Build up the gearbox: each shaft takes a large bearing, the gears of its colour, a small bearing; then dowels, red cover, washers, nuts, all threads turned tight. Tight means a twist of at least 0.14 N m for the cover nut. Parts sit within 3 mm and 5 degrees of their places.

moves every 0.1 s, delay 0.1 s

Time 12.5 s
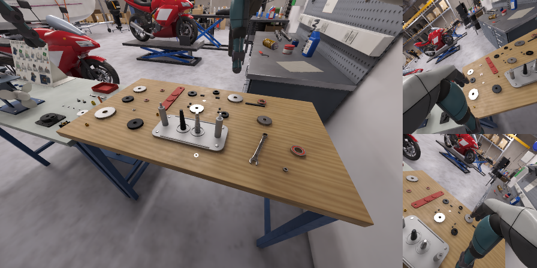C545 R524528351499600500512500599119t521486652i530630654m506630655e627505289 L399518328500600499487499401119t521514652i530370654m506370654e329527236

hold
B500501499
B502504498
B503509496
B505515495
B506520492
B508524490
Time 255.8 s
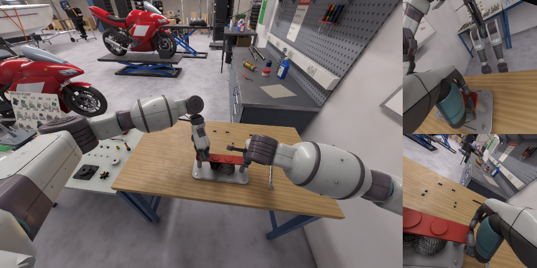C545 R556641345501600499532500595006t524539633i527577636m509554590e650586266 L500641351498600500448499585006t524460633i526423635m509445591e393580325

R499499500500449502500 L498500500500449498500
R500499501500454503500 L499500501500454498500
R500501501499458503500m500500501 L500501501501458498500
R500500501499461502500 L500500501501461498500
R500499501499463502500e503480505 L499500500501463498500
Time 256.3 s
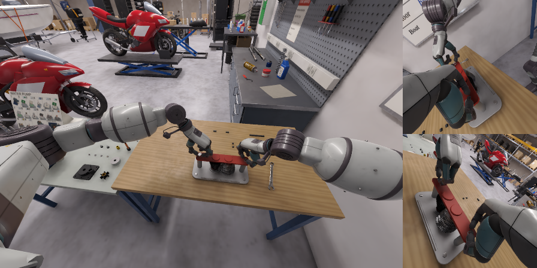C545 R556641345502600500450501587006t524539633i527577636m509554592e661573255 L499641352498600499402498518006t524460633i526423635m509445593e374579313

R499499501499464502500 L499500500501464498500e484505483
R499499501499464502500 L499500500501464499500
R498500501499464501500 L499500500501464499500
R499500501499464501500e490500520 L500500500501464499500
R499500500499462500500e486511523 L500501499501462500500
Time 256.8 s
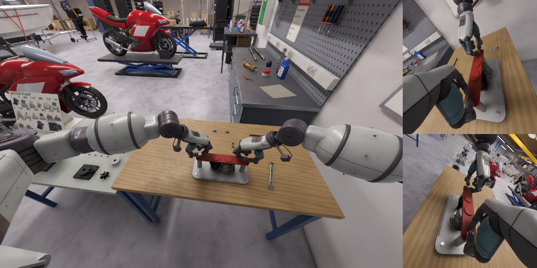C545 R555640346501600501409500541006t524539633i527577636m509554593e660567260 L499641352499600499410499457006t524460633i526423635m509445593e368581306

R499499500499458500500 L500500499501458500500
R498502499498453500500 L499502498501453500500
R498499500498448500500 L499500500501448500500
R498499500498445499500 L500500500501445501500e545536516
R499500500498443499500 L500501499501443501500
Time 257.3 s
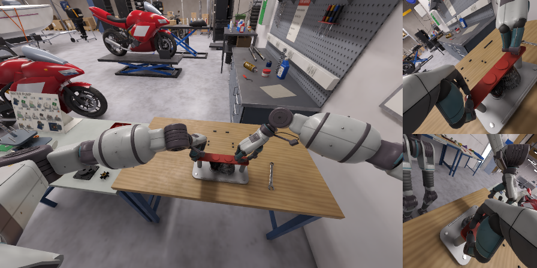C545 R555640345500600501405500468006t524539633i527577636m509554593e651573274 L498641352501600499463499407006t524460633i526423635m509445593e374594305

R499500500499447499500 L501499498501448502500
R499500499498466499500 L501500498501466502500e541522512
hold
R501499499499498498500
hold
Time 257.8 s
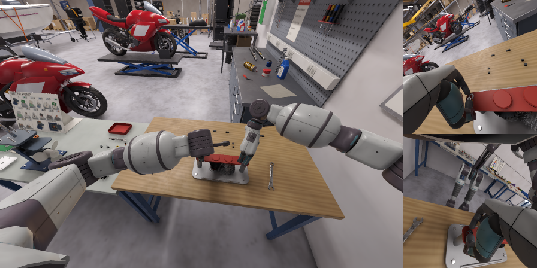C545 R555640345499600500447499415006t524539633i527577636m509554593e639574289 L498641352501600500531500405006t524460633i526423635m509445593e393607311

Ri500499499 L500500499500500501500
Rt500504500i500495499 Lt500496500i500504500
Rt500505500i500495500 Lt500495500
Ri500495500 Li500505500
Rt500499500i500495500 Lt501501499i501505500
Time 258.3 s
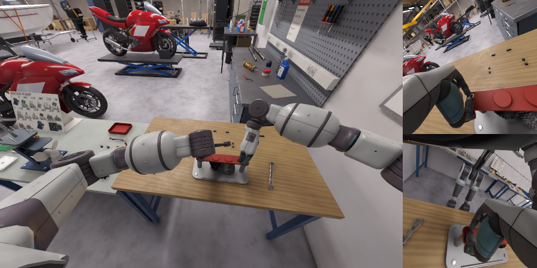C545 R555641345500600500447500415001t524542633i527573635m509554593e638574289 L498641352500600500531500405002t524458634i527426635m509445593e394607311

R499500500t500498500i500495500 Lt501502499i501505500
Rt500500499i500499500 Li500505500
Rt501504499i501497498m500500498 Lt500499500i500500499
Rt501507497i501495496m500499496 Lt500496499i500502498m500500498
Ri501494496 Lm500500496
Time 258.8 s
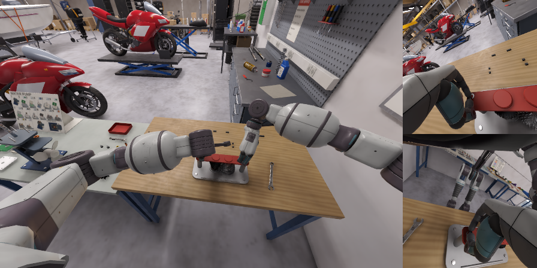C545 R555640345500600500447500415000t524542633i527570636m509554593e638574289 L498641352500600500531500405001t524459633i527431635m509445593e394607312

Rm500500496 Lt500496499i500503499
R500501501500513500500t501508497i501492496m500500496e509498491 L500501500500514500500t501495498i501504498m500500496
R500501501501534500500m500500496 L501501501499535500500i501505498m500500496
R501501501501551500500m500500496 L500500501500551500500t501494498m500500496e448466485
R501501501501557500500t501508497i502491496m500500496 L500500500500556500500i501506498m500500496
